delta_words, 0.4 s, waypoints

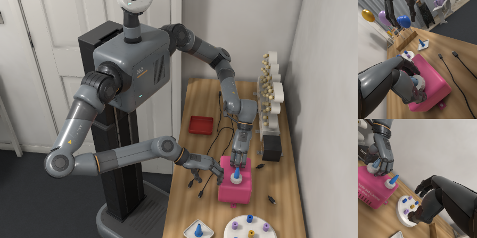R 112 1062 891, 31 94 -13, 95 -32 -5, 55, tips 17 11 124, 27 82 125, 6 83 125, -16 83 121. L 241 1158 1077, 0 100 2, 22 -2 97, 51, tips 17 -13 124, 27 -81 125, 6 -81 125, -16 -81 121. Base. Camera 1284, 0 66 75, 100 0 0

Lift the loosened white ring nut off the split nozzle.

R near 1 close 1t500499500i500500500m500499500r500500500 L right 2 up 2 near 1 cw 49 tipleft 1 open 1t500500500i501500500m500499500r500500500 B500500500
